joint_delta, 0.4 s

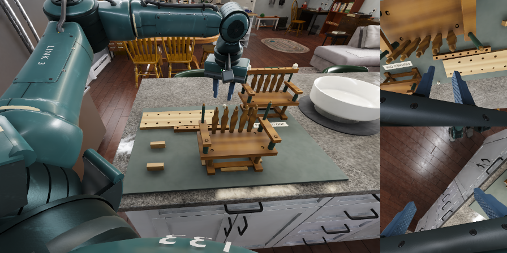R joints 155 63 -117 103 -55 115 -139, 337 -333 407, 0 0 -100, 0 100 0, 110. L joints 118 43 -111 94 97 -82 63, 529 233 239, 23 8 -97, -25 97 2, 33. Torso joints 484. Base. Head 36 41. Camera 98 50 500, 61 44 -65, 59 -81 0

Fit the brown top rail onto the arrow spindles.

L463488531420514513259505 B500500500
